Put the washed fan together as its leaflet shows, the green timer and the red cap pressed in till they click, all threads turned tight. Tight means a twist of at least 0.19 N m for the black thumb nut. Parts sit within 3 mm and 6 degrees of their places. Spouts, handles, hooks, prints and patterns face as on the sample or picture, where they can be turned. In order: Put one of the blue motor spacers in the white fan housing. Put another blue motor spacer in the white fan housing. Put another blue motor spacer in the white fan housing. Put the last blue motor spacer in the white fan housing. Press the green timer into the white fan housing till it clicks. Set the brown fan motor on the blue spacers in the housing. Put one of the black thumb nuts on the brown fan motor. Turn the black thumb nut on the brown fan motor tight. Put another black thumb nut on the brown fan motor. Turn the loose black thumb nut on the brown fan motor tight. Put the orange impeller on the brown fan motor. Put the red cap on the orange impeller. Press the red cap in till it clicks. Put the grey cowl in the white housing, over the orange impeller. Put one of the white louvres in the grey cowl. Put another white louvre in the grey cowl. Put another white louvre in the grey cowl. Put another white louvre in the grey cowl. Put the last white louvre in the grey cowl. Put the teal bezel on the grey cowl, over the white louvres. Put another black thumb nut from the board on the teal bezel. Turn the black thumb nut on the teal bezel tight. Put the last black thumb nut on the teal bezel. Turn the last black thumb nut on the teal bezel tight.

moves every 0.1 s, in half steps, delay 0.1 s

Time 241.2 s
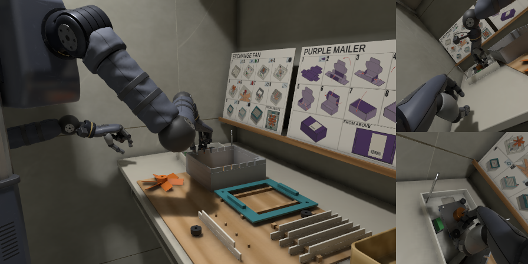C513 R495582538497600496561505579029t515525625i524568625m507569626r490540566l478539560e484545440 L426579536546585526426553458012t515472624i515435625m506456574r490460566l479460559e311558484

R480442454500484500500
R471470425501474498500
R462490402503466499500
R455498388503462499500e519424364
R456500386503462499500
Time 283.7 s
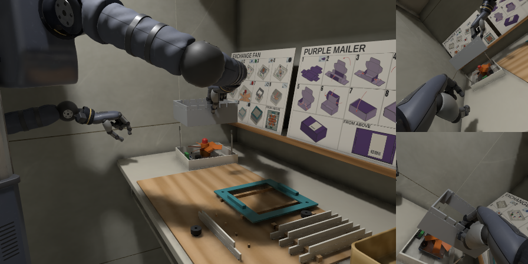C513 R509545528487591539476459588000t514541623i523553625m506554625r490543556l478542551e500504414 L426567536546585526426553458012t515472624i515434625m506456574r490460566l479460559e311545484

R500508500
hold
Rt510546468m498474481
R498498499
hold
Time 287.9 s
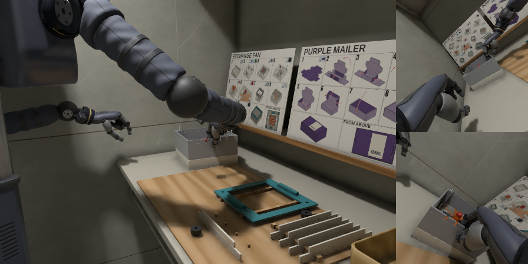C513 R509575528488591539476459588005t515537624i524556625m506558625r490543556l478542551e491520421 L426567536546585526426553458012t515472624i515434625m506456574r490460566l479460559e311545484

Ri500506500r500498507l501498506
Ri500502501r500500504l501499503
Rr500500503l500500502
Rr500500502l500500502
Rr500500502
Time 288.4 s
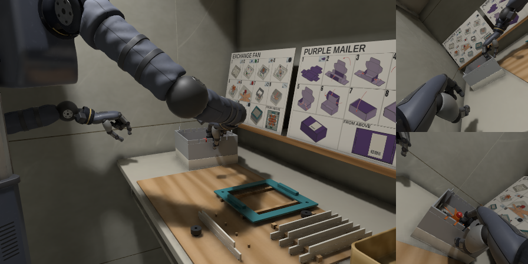C513 R510575528488591539476459588021t515529625i524565626m506564625r490541563l478540557e491520421 L426567536546585526426553458012t515472624i515434625m506456574r490460566l479460559e311545484

R500498500r500500502
R500484500r500500502l500500502
R500466500
R499446497r500499501
R497436487500504500500t500501500i500498500l501500501e523452467
R499454462498512499500t501508498i499495499m500496499l501500500
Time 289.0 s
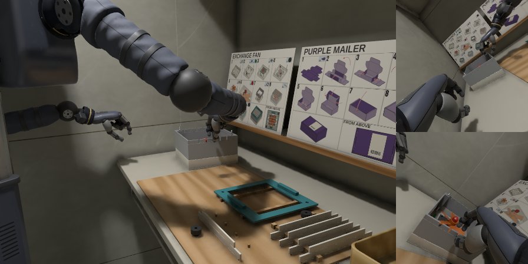C513 R510566528488591539476459588021t515529625i524565626m506564625r490540566l478539559e493517419 L426567536546585526426553458012t515472624i515434625m506456574r490460566l479460559e311545484

R497480438498520499500t500503500i500497500m500497500
R498496428498522499500t501510497i499495498m500495498r500500499l500500499e499434430
R497504427497522501500t500499501i501500500m500500501r500500501l500499500
R498508428497524501500i500501500
R497508431496522500500r500500501
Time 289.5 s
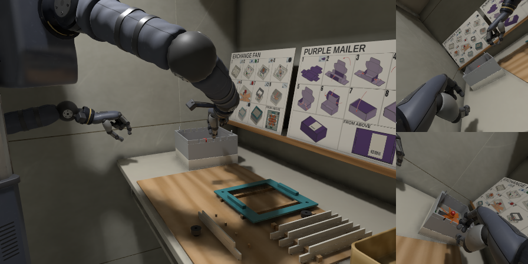C513 R509563510496592539493461592010t515535623i524560625m506561625r490540566l479539559e495499401 L426567536546585526426553458012t515472624i515434625m506456574r490460566l479460559e311545484

R497508434496520500500
R497510436497520501500t500499500
R496510433497520501500e459488448
R497510420496524500500e445490441
R498510405496530500500e434482435
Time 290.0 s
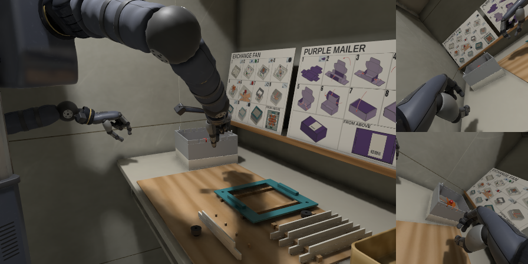C513 R509565492504593536512464592014t515532624i524562625m506562626r490540566l479539560e488490387 L426567536546585526426553458012t515472624i515434625m506456574r490460566l479460559e311545484

R498508407496528500500e428486439
R497506429497522501500e428508452
R499506448497518501500e430522465
R501508453497516501500e434522471
R498508454497514501500e434522476
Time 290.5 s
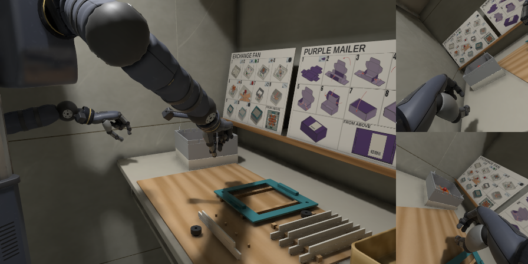C513 R509566471511594532533466588014t515532624i524562625m506562626r490540566l479539560e468491373 L426567536546585526426553458012t515472624i515434625m506456574r490460566l479460559e311545484

R498506445497516501500e420528477
R497508416497526501500e382536477
R498510389495536502500e354538483
R497512377495540502500e353534498
R497512377496540503500e363536514
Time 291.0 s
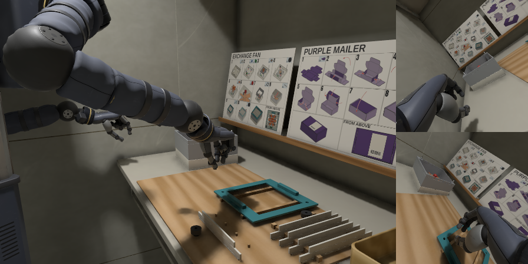C513 R509569448517595525554470578014t515532624i524562625m506562626r490540566l479539560e440499367 L426567536546585526426553458012t515472624i515434625m506456574r490460566l479460559e311545484

R499512377496538503500e371548534
R499514377496538503500e387550546
R498514378496540504500e420524534
R498514383496538504500e448504519
R499514399496532503500e461514523
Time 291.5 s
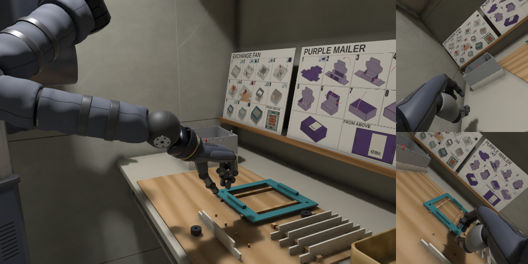C513 R509572414522596515580474554014t515532624i524562625m506562626r490540566l479539560e408509374 L425567536546585526426553458012t515472624i515434625m506456574r490460566l479460559e311545484

R499518421498526504500e474522525
R500538455499516502500e493524519
R501554480e504526515
R501550494498502499500
R501534498
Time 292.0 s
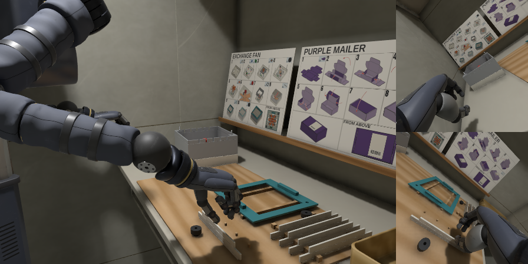C513 R508582399522597511588476540014t515532624i524562625m506562626r490540566l479539560e403514380 L426567536546585526426553458012t515472624i515434625m506456574r490460566l479460559e311545484

R499516502
R499504502
hold
hold
hold
R502508501t500505500i500496500m500494499
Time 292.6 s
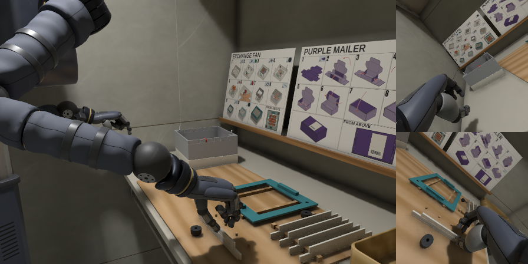C513 R508585399522597510588476540014t515532624i524562625m506562626r490540566l479539560e403517381 L426567536546585526426553458012t515472624i515434625m506456574r490460566l479460559e311545484

R502518501
R500524500t500505500i500495500m500494500
R500522500t500505500i500495500m500495500
R500514500t500505500i500495500m500495500
Rt500503500i500495500m500497500
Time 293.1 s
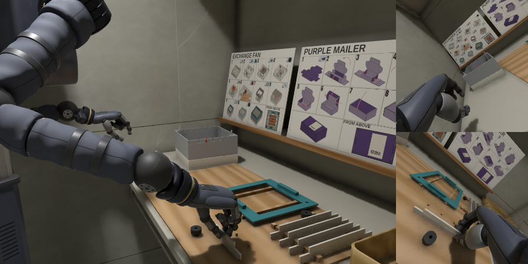C513 R509590399522597510588476540002t515538625i524556625m506555626r490540566l479539560e404519383 L426567536546585526426553458012t515472624i515434625m506456574r490460566l479460559e311545484

Rt500502499i500497500m500499499
Rt502522491i498491496m499490494r500500498l500501499
Rt506540477i495482490m498481488r500500497l501500497
Rt509550463i494475485m498474482
Rt509548465i493476486r500500497l501501497
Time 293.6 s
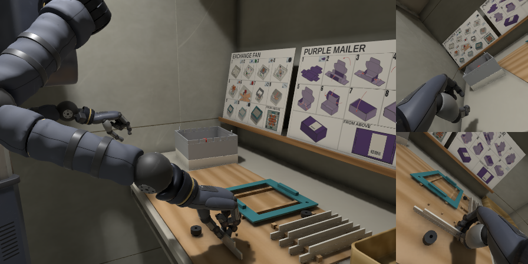C513 R509590399522597510588476540000t515540624i526552625m507554625r490540564l479539558e405520383 L426567536546585526426553458012t515472624i515434625m506456574r490460566l479460559e311545484

Rt509548465r500500497l501500497
R499496502i493475486r500500497
R500484500r500500497l500500498
R500468500
R500440500t509547466r500500497l500501498
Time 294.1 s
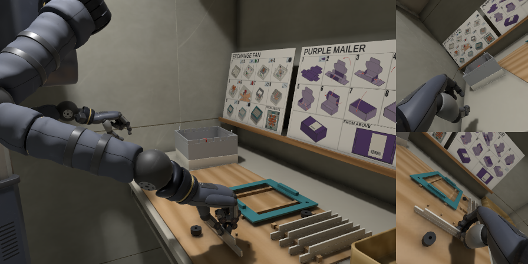C513 R509588399522597510588476540000t515542623i524554625m506554625r491540560l479539554e404519383 L426567536546585526426553458012t515472624i515434625m506456574r490460566l479460559e311545484

R499416502
R499400511502500501500e481472488
R500398527i493474485r499501499l500501499e479508516
R500422558499502502500e487528527
R497454590498502504500e499536529
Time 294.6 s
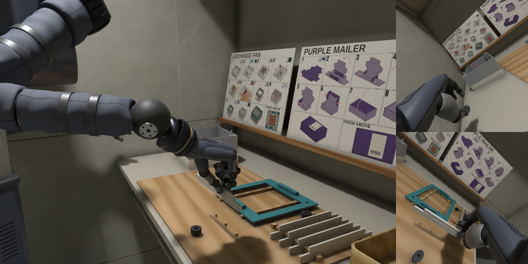C513 R509564404522597510589476540000t515542623i524553625m506554625r490540558l479540552e400513380 L426567536546585526426553458012t515472624i515434625m506456574r490460566l479460559e311545484

R497476613r500501499l500501499
R498490624499502502500e518560545
R498494629499502502500
R498492629499502502500r500502499
R497494631500502504500e548556547
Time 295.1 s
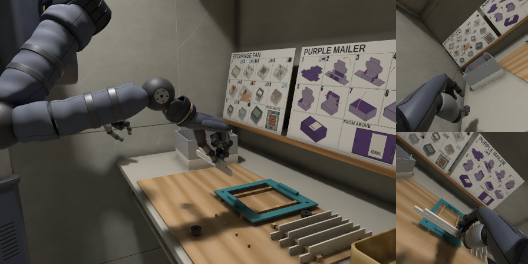C513 R508559436520598509590478538000t515542623i524553625m506554625r490541557l478542551e403528392 L426567536546585526426553458012t515472624i515434625m506456574r490460566l479460559e311545484

R495494630500502504500e570534517
R493494626498502504500e585528509
R488494626499504502500e599528516
R485494627499504502500e591538546
R483494628498502504500e583542575
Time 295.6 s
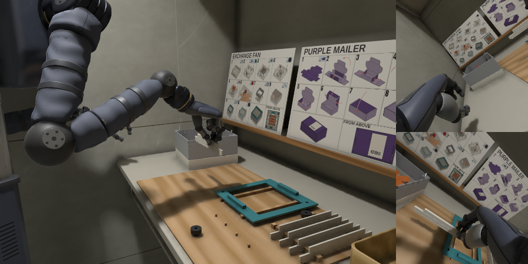C513 R505557472517598507592482536000t515542623i524553625m506554625r490543556l478542551e422539400 L426567536546585526426553458012t515472624i515434625m506456574r490460566l479460559e311545484

R478494628498502504500e572540592
R477494627e556534607
R472494627500502504500e558524607
R470494626e563512606
R470494626501502503500e555504608
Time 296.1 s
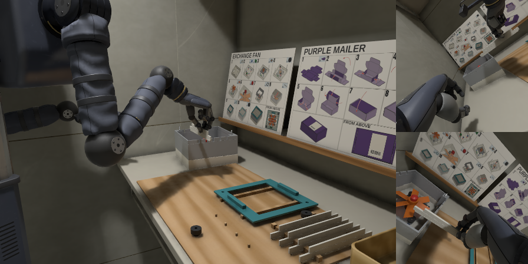C513 R499556507514599505593485534000t515542623i524553625m506554625r490543556l478542551e441549426 L426567536546585526426553458012t515472624i515434625m506456574r490460566l479460559e311545484

R471494624500502504500e553494607
R473492616e553484600
R476496602499500502500e552476584
R483508570499502502500e541480552
R490520538e518490522
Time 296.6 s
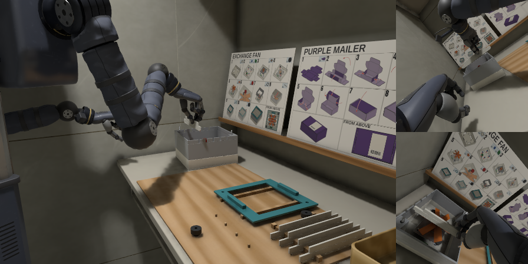C513 R492555538513599503594487532000t515542623i524553625m506554625r490543556l478542551e457547454 L426567536546585526426553458012t515472624i515434625m506456574r490460566l479460559e311545484

R495528515
R498530504
R499520497
hold
hold
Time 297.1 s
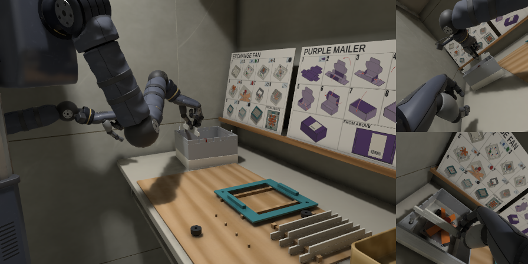C513 R491561541512599504594487532000t515542623i524553625m506554625r490543556l478542551e458546456 L426567536546585526426553458012t515472624i515434625m506456574r490460566l479460559e311545484

R500500500
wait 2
R500504500504500497500t509546467i493473484
R497508501504502496500
R498510499502502496500
R500510500
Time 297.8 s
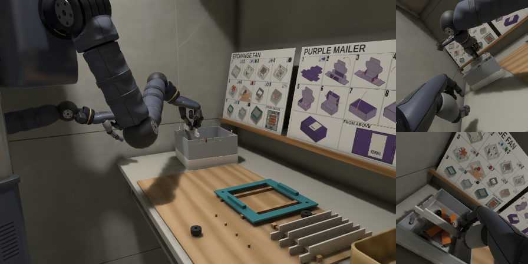C513 R491562541514599505594485531000t515542623i524553625m506554625r490543556l478542551e457546455 L426567536546585526426553458012t515472624i515434625m506456574r490460566l479460559e311545484

R500508500
R500502500
hold
hold
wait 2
R500502500498500499500
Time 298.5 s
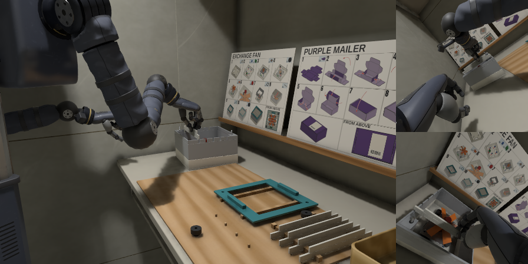C513 R491563541514599505594485531000t515542623i524553625m506554625r490543556l478542551e457547454 L426567536546585526426553458012t515472624i515434625m506456574r490460566l479460559e311545484

R500504500
R499506502
R500506500
R500508500
hold
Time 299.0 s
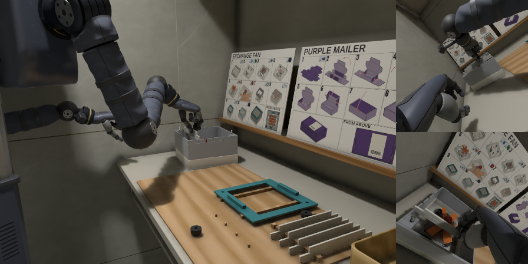C513 R491565541515599505594484531000t515542623i524553625m506554625r490543556l478542551e457547454 L426567536546585526426553458012t515472624i515434625m506456574r490460566l479460559e311545484

hold
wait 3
R501504498
R501508498
R501508498
R500508500t506537478i495479488m498479487
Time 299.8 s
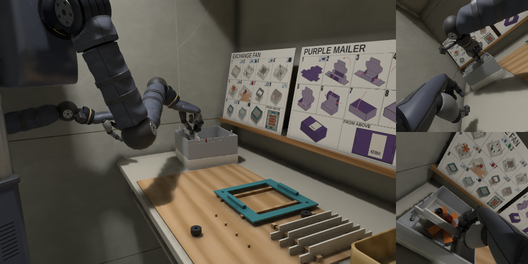C513 R491566541515599505594485531000t515542623i524553625m506554625r490543556l478542551e456547453 L426567536546585526426553458012t515472624i515434625m506456574r490460566l479460559e311545484

R500508500t502514495i498492497m500492497
Rt500499500i500501500m500501500
R498502499t500498500i500502500m499502500
Rt500498500i500503500m500503500
Rt500497500i500504500m500504500
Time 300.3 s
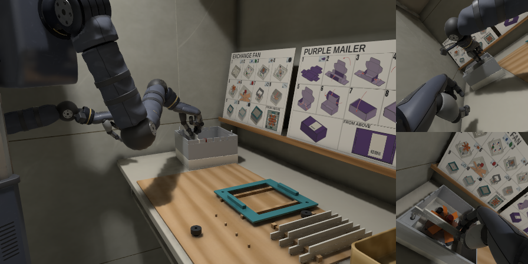C513 R491568541515599505594484531001t515539624i524555625m506555626r490543556l478542551e456547453 L426567536546585526426553458012t515472624i515434625m506456574r490460566l479460559e311545484

Rt500494500i500506500m500506500r500500503l500498504
Rr500499504l500499503
Ri500503500m500503500r500498507l501498506
Rr500499504
Rr500501504l500500503
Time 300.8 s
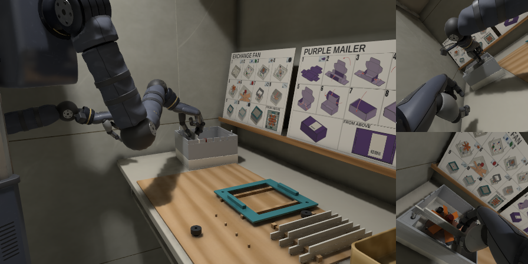C513 R491568541515599505594485531013t515533624i524562625m506562625r490542560l478540554e456547453 L426567536546585526426553458012t515472624i515434625m506456574r490460566l479460559e311545484

R500496500r500500502l500500502
R500484500r500500502l500500502
R500468500t500502500i500498500m500498500r500498503
R503456495502502501500t501506498i500497499m500496498r500499501
R508454484500506500500t500501500i500498500m500498500r500499501
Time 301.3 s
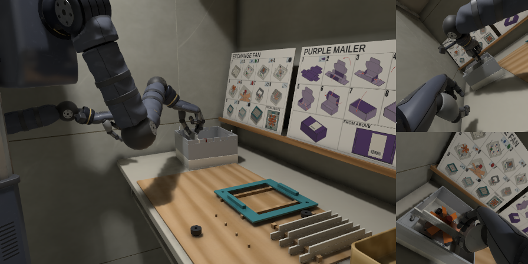C513 R491564541515599505594484531014t515533624i524561625m506562625r490541565l479539559e456547454 L426567536546585526426553458012t515472624i515434625m506456574r490460566l479460559e311545484

R522472462501512498500t501507498i499497499m500496498r500500499e514498485
R534496437501520498500t501515495i499493498m499493497r500500497l500500497e511502461
R546512413501528498500t500498501i500500501m500501500r500500501l500500501e504504444
R551516398499534497500t500501500i500499500m500499500r499500500l501500500e499502435
R555516391499536497500t499490504i501504502m501505503r500500502l500500502
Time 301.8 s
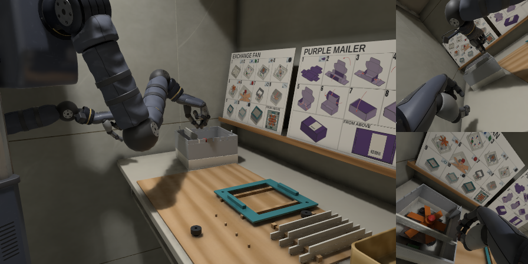C513 R498559527516599503597483516000t516544621i523556624m506555623r490540564l478539558e458547447 L426567536546585526426553458012t515472624i515434625m506456574r490460566l479460559e311545484

R555516391498536499500r500500501
R557516392498536499500
R557516392499536497500t500498500i500501500m500501500e497492440
R557516392499536497500e497490443
R557516392499536497500e496490451
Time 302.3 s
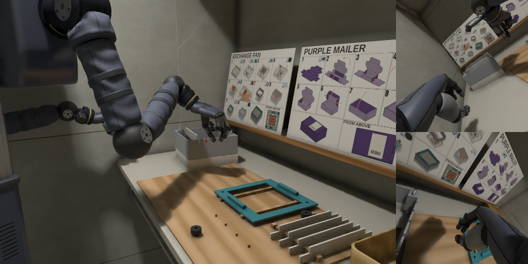C513 R513564497518598497597482482010t515534625i524559626m507559625r490540566l478539560e457546429 L426567536546585526426553458012t515472624i515434625m506456574r490460566l479460559e311545484

R557516392497536496500e495490457
R555516391497536496500e495490462
R554516393498536499500e496492467
R557516392498536499500e500492473
R558516393497536496500e504490479
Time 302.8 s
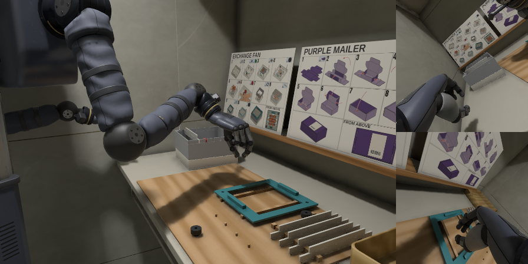C513 R529568466517598490585480451010t515534624i524560626m507560625r490540566l478539560e456543417 L426567536546585526426553458012t515472624i515434625m506456574r490460566l479460559e311545484

R556516394496534498500e508490484
R556514394496534498500e513490488
R557514392497536496500e520490492
R557516392498536499500e527488496
R556516394498536499500e533488501
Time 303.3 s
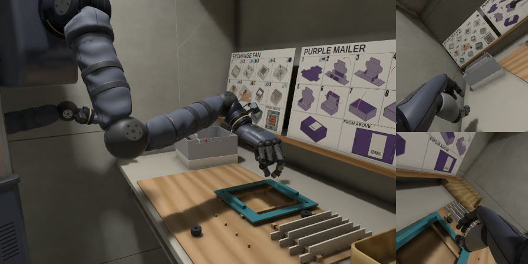C513 R545573436515597483563478426010t515534624i524560626m507560625r490540566l478539560e458541413 L426567536546585526426553458012t515472624i515434625m506456574r490460566l479460559e311545484

R549514406496532498500e534486504
R540514424496526498500
R526526453498516499500
R513540478
R504542493498502499500
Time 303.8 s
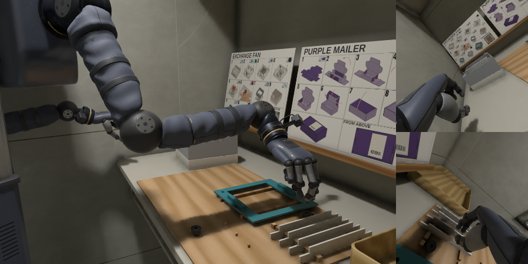C513 R557578413510597478541476412010t515534624i524560626m507560625r490540566l478539560e467537414 L426567536546585526426553458012t515472624i515434625m506456574r490460566l479460559e311545484

R500534500
R499518502
R499504502501500498500
hold
hold
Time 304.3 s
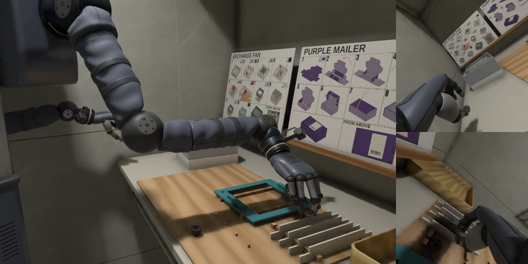C513 R557585412510597478540476412010t515534624i524560626m507560625r490540566l478539560e466538416 L426567536546585526426553458012t515472624i515434625m506456574r490460566l479460559e311545484

hold
R500510500
R500520500
R499524502
R499520502
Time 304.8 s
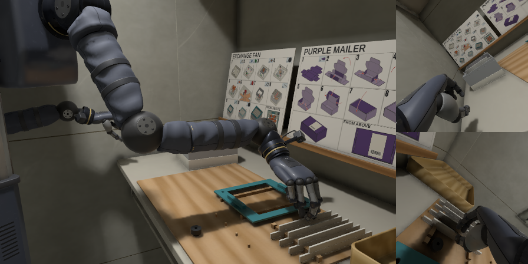C513 R557588412510597478540476412010t515534624i524560626m507560625r490540566l478539560e466539416 L426567536546585526426553458012t515472624i515434625m506456574r490460566l479460559e311545484

R500512500
hold
hold
Rt500504500i500495500m500496500
Rt500505500i500494500m500495500
Ri500494500m500495500
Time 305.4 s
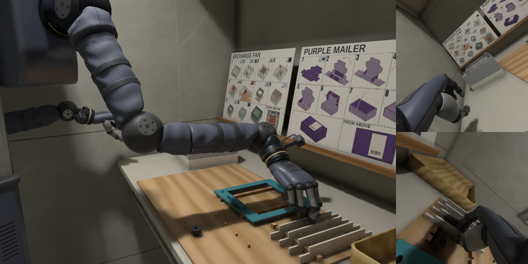C513 R557590412510597478540476412009t515535624i524559626m507559625r490540566l478539560e466539417 L426567536546585526426553458012t515472624i515434625m506456574r490460566l479460559e311545484

Rt500504500i500494499m500495500
Rt500501500i500498500m500499500
Rt502521491i497490495m499491495r500500498l501500499
Rt506539477i495481490m498483489r500500497l501500497
Rt509549464i493474484m497476483
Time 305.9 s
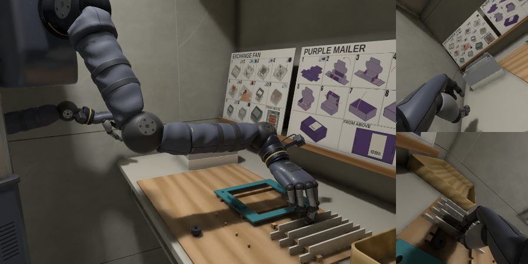C513 R557590412510597478540476412000t515538625i524553626m507554625r490540566l478539559e466539417 L426567536546585526426553458012t515472624i515434625m506456574r490460566l479460559e311545484

Rt509547466r500500497
Ri494473485r500500497l501500498
Rt508545467l501500498
Rr500500497l500500498
Rr500500497l500500498
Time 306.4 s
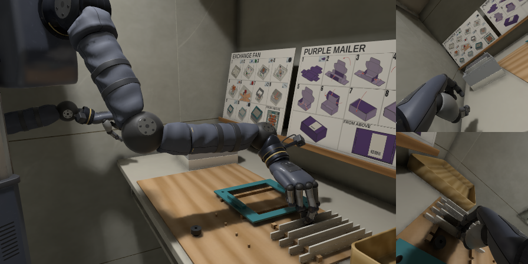C513 R557590412510597478540476412000t515542623i524553625m507554625r490540561l479539556e466539417 L426567536546585526426553458012t515472624i515434625m506456574r490460566l479460559e311545484

hold
Rr500501497l500501498
R500498500
R500486500
R500468500r499501499l500501499
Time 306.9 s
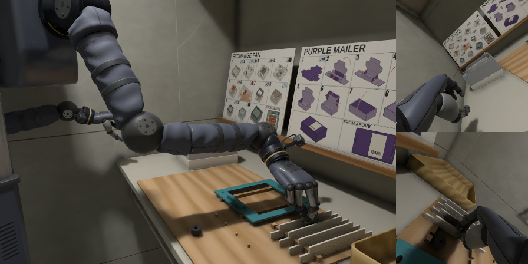C513 R557590412510597478540476412000t515542623i524553625m507554625r491541557l479540552e466539417 L426567536546585526426553458012t515472624i515434625m506456574r490460566l479460559e311545484

R500442500e505490482
R499418502e507486477
R496400507500498500500r500502499l500501499e509486478
R490398520499494502500
R479420546501486503500
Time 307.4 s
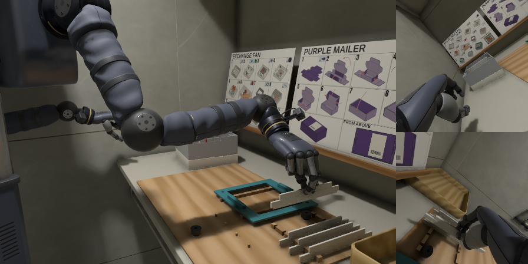C513 R557569413511597478541476412000t515542623i524553625m507554625r490542556l478542551e467536413 L426567536546585526426553458012t515472624i515434625m506456574r490460566l479460559e311545484

R466450572502478501500
R454476596502472501500e481512502
R450490609502466501500e483512507
R447496614503464504500e484514514
R447496614503464504500e490514520
